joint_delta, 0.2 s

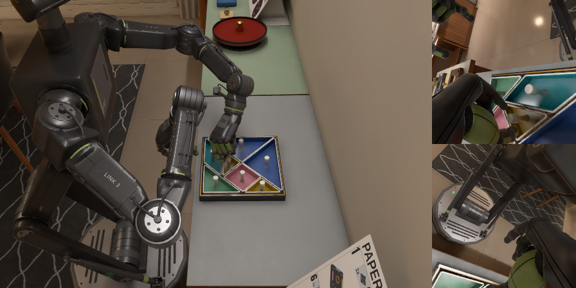R joints 63 43 -58 129 103 -98 -85, 297 -122 155, 31 13 -94, -92 28 -27, 49, tips 15 3 124, 15 91 125, 6 43 74, -10 40 66, -22 39 59. L joints 74 17 -86 82 109 -66 -93, 435 -58 65, 21 -23 -95, 79 62 3, 16, tips 15 -24 124, 15 -68 125, 7 -43 66, -10 -41 58, -22 -40 54. Torso joints 427. Base. Camera 369 -861 912, 3 71 -70, 100 -7 -3

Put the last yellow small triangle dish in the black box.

R500500500500499500501500t500500500i500500500m500500500r500500500l500500500 L533554502584503521579509t499509500i500490501m500499505r500500504l500501503 B500500500
